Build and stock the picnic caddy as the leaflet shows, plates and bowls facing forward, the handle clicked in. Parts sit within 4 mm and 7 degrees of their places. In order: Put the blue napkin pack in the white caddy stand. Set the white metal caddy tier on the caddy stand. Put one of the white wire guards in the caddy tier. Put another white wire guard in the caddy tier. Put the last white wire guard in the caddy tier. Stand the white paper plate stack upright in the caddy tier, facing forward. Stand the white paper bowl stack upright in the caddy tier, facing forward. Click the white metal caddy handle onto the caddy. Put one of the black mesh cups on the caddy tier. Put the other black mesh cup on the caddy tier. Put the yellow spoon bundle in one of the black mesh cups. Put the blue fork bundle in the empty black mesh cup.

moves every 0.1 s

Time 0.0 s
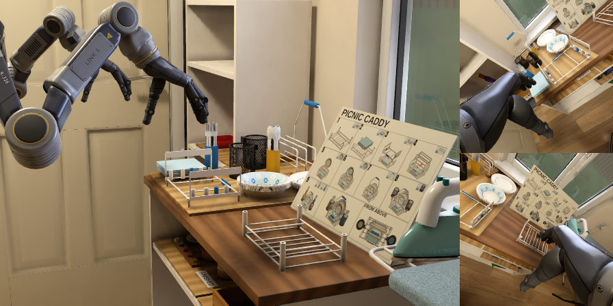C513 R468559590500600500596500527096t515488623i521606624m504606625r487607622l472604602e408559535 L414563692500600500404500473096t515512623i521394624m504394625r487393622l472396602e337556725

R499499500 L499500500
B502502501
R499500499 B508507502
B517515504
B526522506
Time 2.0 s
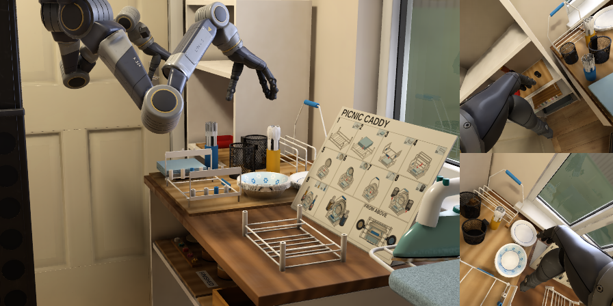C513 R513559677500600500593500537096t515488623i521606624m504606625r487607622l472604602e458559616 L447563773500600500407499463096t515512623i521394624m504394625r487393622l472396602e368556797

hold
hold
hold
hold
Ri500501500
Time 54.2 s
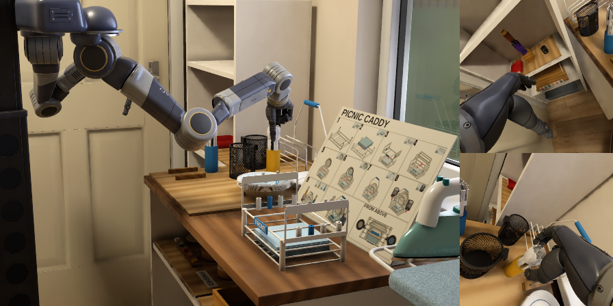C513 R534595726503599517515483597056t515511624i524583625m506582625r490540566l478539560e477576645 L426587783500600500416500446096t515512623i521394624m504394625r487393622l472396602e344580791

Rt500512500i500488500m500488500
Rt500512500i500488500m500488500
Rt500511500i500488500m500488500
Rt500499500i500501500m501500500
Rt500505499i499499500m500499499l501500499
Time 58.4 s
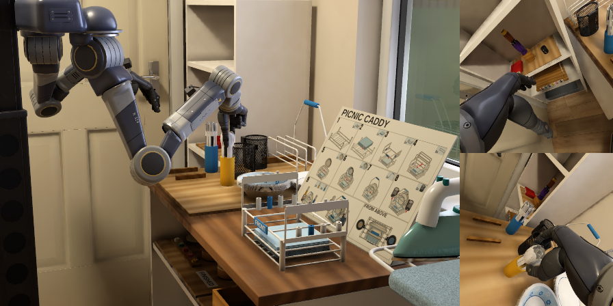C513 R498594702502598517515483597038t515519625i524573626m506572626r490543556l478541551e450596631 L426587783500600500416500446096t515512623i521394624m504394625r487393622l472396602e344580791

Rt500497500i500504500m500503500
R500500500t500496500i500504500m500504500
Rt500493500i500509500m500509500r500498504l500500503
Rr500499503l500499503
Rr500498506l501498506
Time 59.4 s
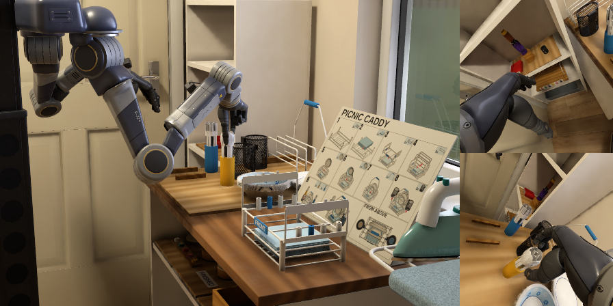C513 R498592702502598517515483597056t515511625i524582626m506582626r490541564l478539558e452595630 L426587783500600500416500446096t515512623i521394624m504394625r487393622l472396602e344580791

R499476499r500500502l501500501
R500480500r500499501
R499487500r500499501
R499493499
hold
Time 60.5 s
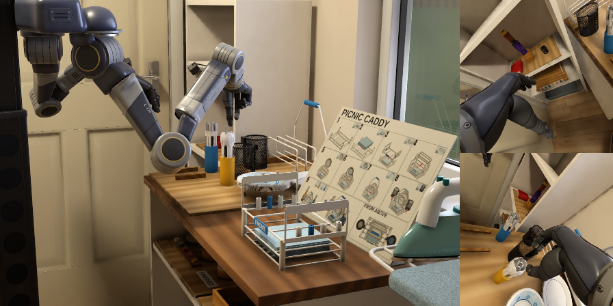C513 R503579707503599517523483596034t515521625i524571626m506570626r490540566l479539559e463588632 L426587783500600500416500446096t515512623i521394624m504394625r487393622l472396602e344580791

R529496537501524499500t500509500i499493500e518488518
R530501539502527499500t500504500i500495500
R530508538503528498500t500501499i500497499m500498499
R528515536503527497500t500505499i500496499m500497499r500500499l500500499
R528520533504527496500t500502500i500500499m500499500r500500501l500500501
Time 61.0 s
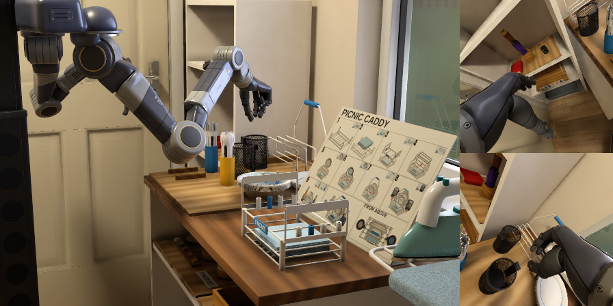C513 R520582727512598516564480574018t515529624i524562625m506563625r490540566l479539559e470584644 L427587783500600500416500446096t515512623i521394624m504394625r487393622l472396602e344580791

R528523529504526494500i500501500m500501500r500500501l500500501
R527525526504525493500m500501500
R526525523504523493500
R523524519504519494500e498499520
R519523515503514495500r500500499
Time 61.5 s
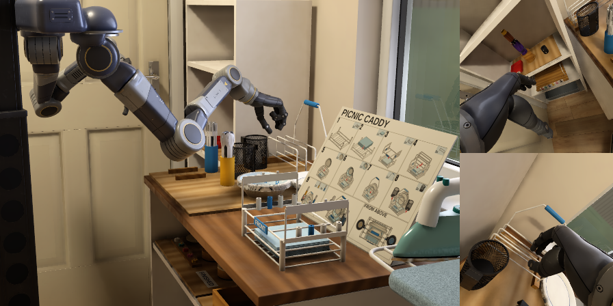C513 R536595740528595513586469539017t515530625i524563625m506563625r490540567l479539560e468585657 L426587783500600500416500446096t515512623i521394624m504394625r487393622l472396602e344580791

R513520509501507497500
R507515503
R502507500
R499502499
R499500499
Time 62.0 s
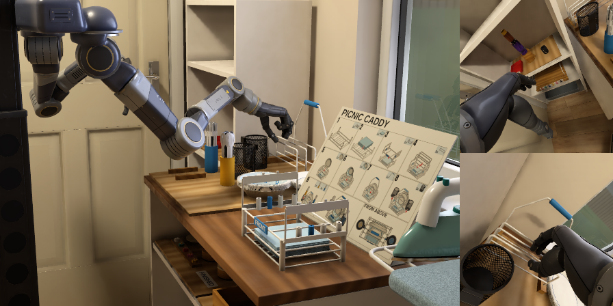C513 R540601743532594512588466534017t515530625i524563625m506563625r490540566l479539560e468585659 L426587783500600500416500446096t515512623i521394624m504394625r487393622l472396602e344580791

hold
R500500499
R502504499500501500500
R503508499
R503509500
R502508500
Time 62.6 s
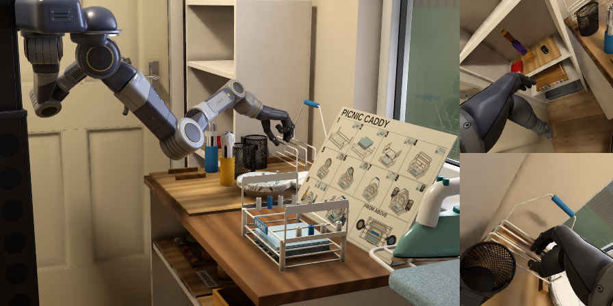C513 R541604743532594512588466533017t515530625i524563625m506563625r490540566l479539560e467586660 L426587783500600500416500446096t515512623i521394624m504394625r487393622l472396602e344580791

hold
R500500499
R500499499
hold
Rt500505500i500497500m500496500
Ri500496500m500495500
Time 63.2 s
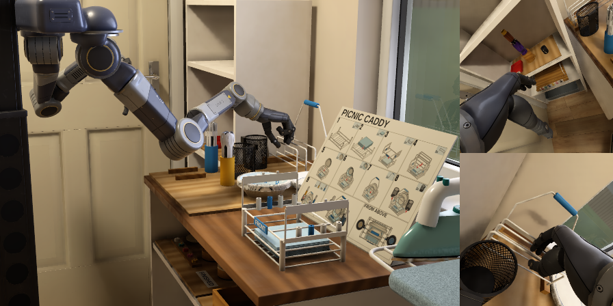C513 R542605743532594512588466533013t515533625i524561625m506561625r490540566l479539560e467586660 L426587783500600500416500446096t515512623i521394624m504394625r487393622l472396602e344580791

Rt500505500i500496500m500495500
Rt500505500i500496500m500495500
Rt500505500i500496500m500495500
Rt500505500i500496500m500495500
Rt500501500i500495500m500499500
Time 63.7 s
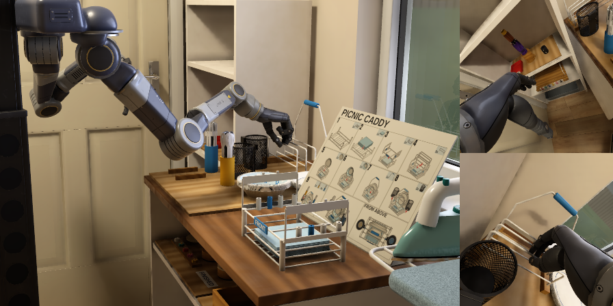C513 R542605743532594512588466533002t515538625i524556625m507555626r490540566l479539560e467586660 L426587783500600500416500446096t515512623i521394624m504394625r487393622l472396602e344580791

Rt500500499i500495500m500500499
Rt500507498i499499499m500497498l500500499
Rt501513496i499498498m499495498r500500498l500500497
Rt501516495i499497498m499493498r500500497l501500497
Rt501513496i499495498m499493497r500500497
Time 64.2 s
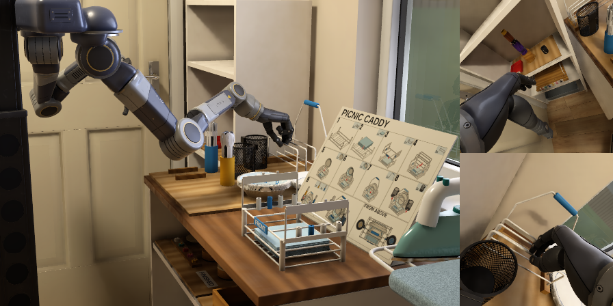C513 R542606743532594512588466533000t515540624i524555625m506555626r490540564l479539557e467586660 L426587783500600500416500446096t515512623i521394624m504394625r487393622l472396602e344580791

R499498499r500500497l501501497
R499491499m500492496r500500497
R499483499r500500497l500500498
R499476499501501499500r500500497l500500498
R499473499
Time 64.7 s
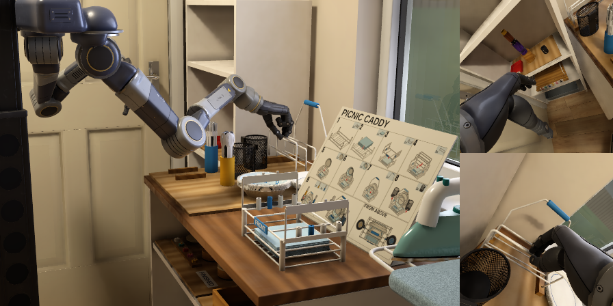C513 R541598743533594512588465532000t515539625i524555625m507554626r490540559l479540554e468584660 L426587783500600500416500446096t515512623i521394624m504394625r487393622l472396602e344580791

R499468499500500500500r500501497l500501498
R500463497e514485503
R500455493e516482502
R500450487r499501499l500501499e515481501
R499451477e513485495 L499499499
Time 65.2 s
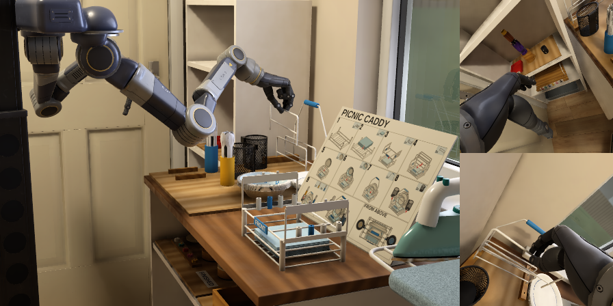C513 R541575739532594512588465532000t515539625i524555625m507554626r490541557l478541552e475577661 L426587783500600500416500446096t515512623i521394624m504394625r487393622l472396602e344580791

R499457466
R500470455r500502499
R500482448
R500493444
R501498444
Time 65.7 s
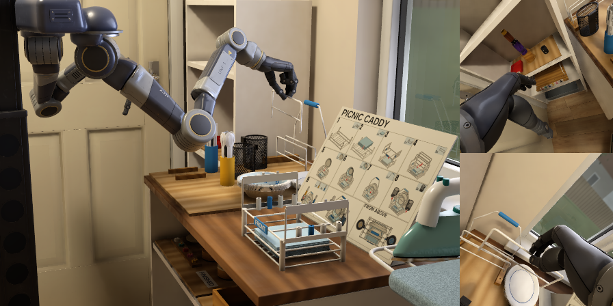C513 R541564713532594512588465532000t515539625i524555625m507554626r490543556l478542551e476578649 L426587783500600500416500446096t515512623i521394624m504394625r487393622l472396602e344580791

R501501444e488512468
R501501444e487511468
R500501444500501500500e486511471
R501501444
R501500444
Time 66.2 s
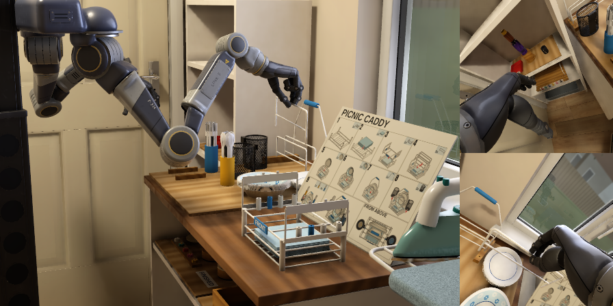C513 R541565683533594512588465531000t515539625i524555625m507554626r490543556l478542551e467585633 L426587783500600500416500446096t515512623i521394624m504394625r487393622l472396602e344580791

R501500444
R501501444
R502500444
R502501444
R502501444e489499480
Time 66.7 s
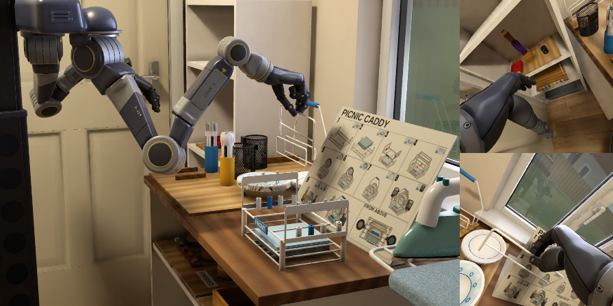C513 R542566652533594512588465531000t515539625i524555625m507554626r490543556l478542551e459588623 L426587783500600500416500446096t515512623i521394624m504394625r487393622l472396602e344580791

R502501444499501500500
R502500444
R502501444
R502502444
R503502445
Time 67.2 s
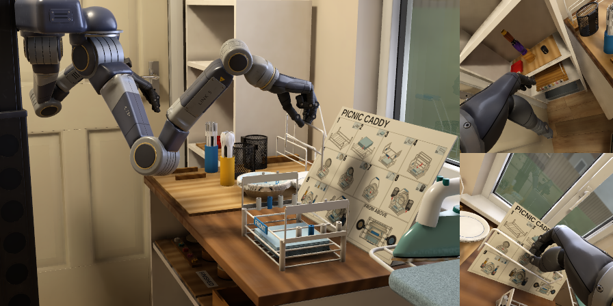C513 R543567622533594511589466531000t515539625i524555625m507554626r490543556l478542551e455586614 L427587783500600500416500446096t515512623i521394624m504394625r487393622l472396602e344580791

R503502445
R503503445
R503505445e498487481
R502509448e497488482
R502514454
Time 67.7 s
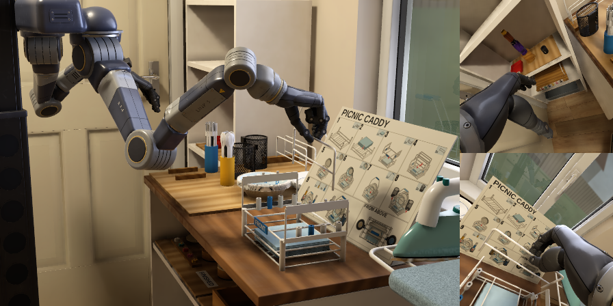C513 R544571592532594511589466531000t515539625i524555625m507554626r490543556l478542551e453580604 L427587783500600500416500446096t515512623i521394624m504394625r487393622l472396602e344580791

R501524473
R500530492
R499526501
R498516502
R498507501
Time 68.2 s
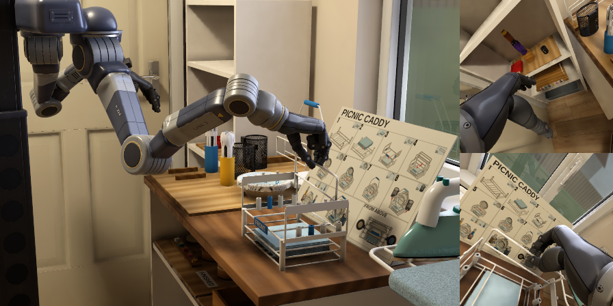C513 R544583588532594511589466531000t515539625i524555625m507554626r490543556l478542551e451583606 L427587783500600500416500446096t515512623i521394624m504394625r487393622l472396602e344580791

hold
hold
hold
hold
hold
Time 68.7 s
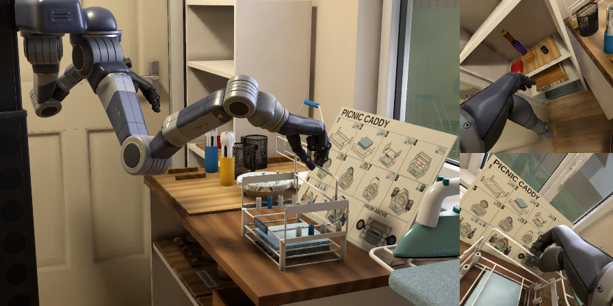C513 R544583588533594511589466531000t515539625i524555625m507554626r490543556l478542551e450584606 L427587783500600500416500446096t515512623i521394624m504394625r487393622l472396602e344580791

R498497501
hold
Rt502512496m499492496
hold
hold
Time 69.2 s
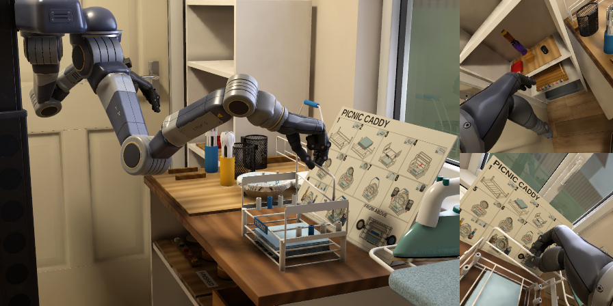C513 R544583588533594511589466531000t516539625i524555625m507554625r490543556l478542551e450584606 L427587783500600500416500446096t515512623i521394624m504394625r487393622l472396602e344580791

R500501501499498500500
R501503501498497500500
R501504501498497499500
R500503500498498499500
R499501500
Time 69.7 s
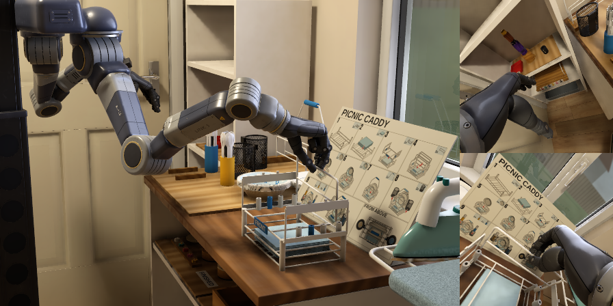C513 R545585588533594510587466536000t516539625i524555625m507554625r490543556l478542551e451584606 L427587783500600500416500446096t515512623i521394624m504394625r487393622l472396602e344580791

R499499500499499500500
hold
R499499500500500500500
hold
Rt500512496
hold
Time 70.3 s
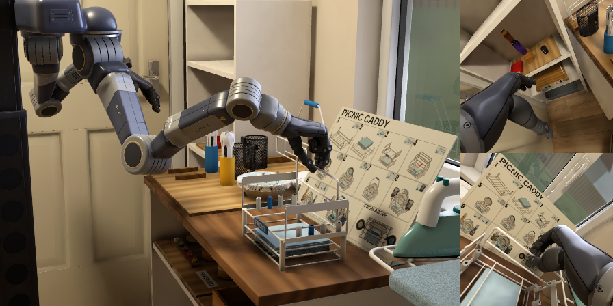C513 R545585588532594509587466536000t516539625i524555625m507554625r490543556l478542551e451583606 L427587783500600500416500446096t515512623i521394624m504394625r487393622l472396602e344580791

R498499500
hold
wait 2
R499498500500499500500
R499498500499497500500
R499498500499496501500
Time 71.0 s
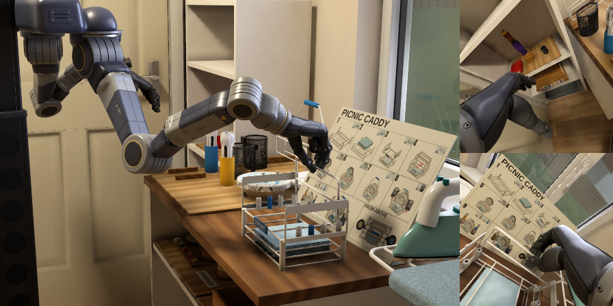C513 R545585588532594509586467539000t516539625i524555625m507554625r490543556l478542551e451583605 L427587783500600500416500446096t515512623i521394624m504394625r487393622l472396602e344580791

hold
R499499501500499500500
hold
R499499500
hold
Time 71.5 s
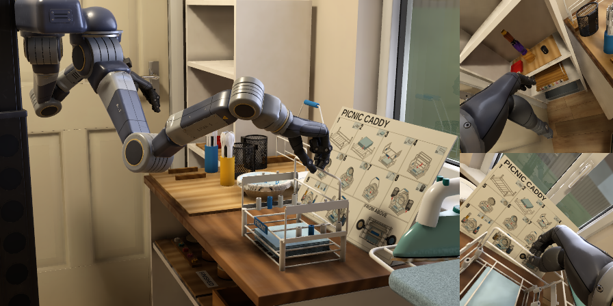C513 R545585588531595510586468540000t516539625i524555625m507554625r490543556l478542551e452582605 L427587783500600500416500446096t515512623i521394624m504394625r487393622l472396602e344580791

hold
R499499500500499500500
R500500500500499501500
R500501500
R500502501t499512496i499496498
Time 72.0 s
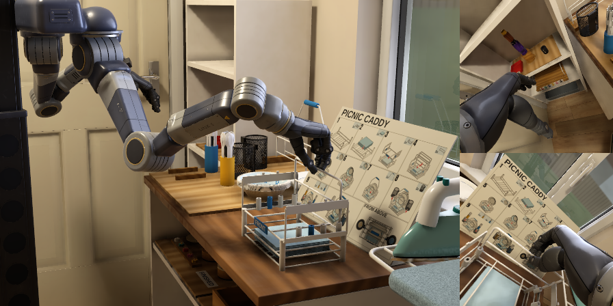C513 R546586588530595510586468541000t516539625i524555625m507554625r490543556l478542551e452581605 L427587783500600500416500446096t515512623i521394624m504394625r487393622l472396602e344580791

hold
hold
hold
R499504500
R499509500
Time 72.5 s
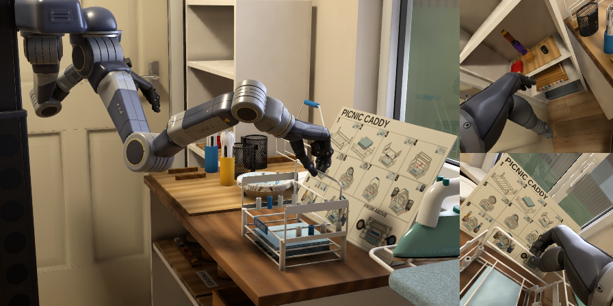C513 R546588588530595510586468541000t515539625i524556625m507554625r490543556l478542551e452582605 L427587783500600500416500446096t515512623i521394624m504394625r487393622l472396602e344580791

R498511500
R498509500
R499505499
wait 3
Rt500506498i500498499m499496498
Rt499500500i500499500m500499500
Rt500498500i500501500m500502500
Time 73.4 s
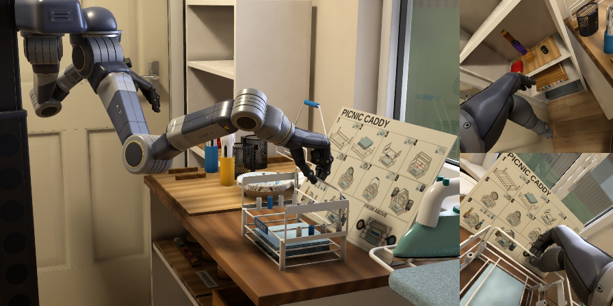C513 R546591588530595510586468541002t515538625i524556625m507554626r490543556l478542551e451583606 L427587783500600500416500446096t515512623i521394624m504394625r487393622l472396602e344580791

Rt500498500i500503500m500503500
Rt500497500i500504500m500504500
Rt500493500i500507500m500507500r500499502l500499501
Ri500504501r500496503l500498504
Rt500496499i500502500r500499505l500499503
